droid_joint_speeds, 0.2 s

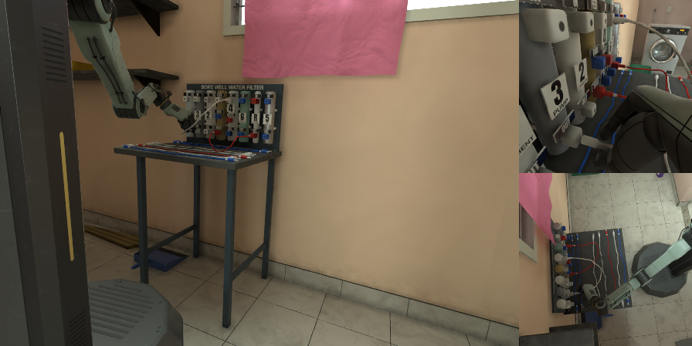R joints -20 45 64 -49 -99 119, 807 81 800, 54 -10 -84, -18 -98 0, 7, tips 19 38 149, 21 75 150, 8 52 89, -13 48 79. Torso joints 449. Base. Camera -565 -648 887, 95 23 -20, 24 -97 5

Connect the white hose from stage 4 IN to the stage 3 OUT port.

[-0.01, -0.01, 0.03, 0.00, -0.02, -0.01, 1.00, 0.000, 0.015, 0.000, 0.005, -0.015, 0.000, 0.000, 0.000, 0.000, 0.000, 0.000, 0.000, 0.000, 0.000, 0.000, 0.00]
